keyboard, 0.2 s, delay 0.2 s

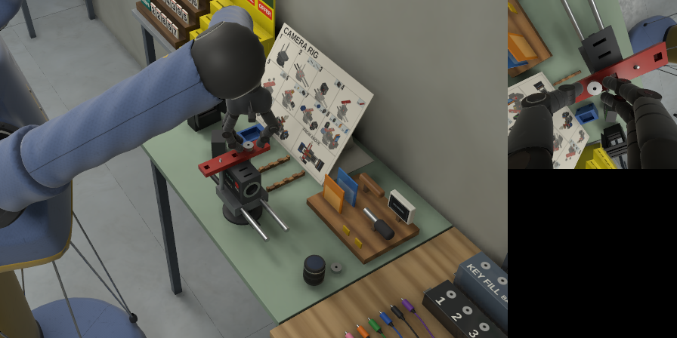R -20 1133 1259, 0 100 0, -100 0 -4, 32, tips 0 -28 177, 15 27 178, -15 26 178. Base. Camera 1342, -1 70 71, 100 1 0

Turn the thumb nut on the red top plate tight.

> w1 q22
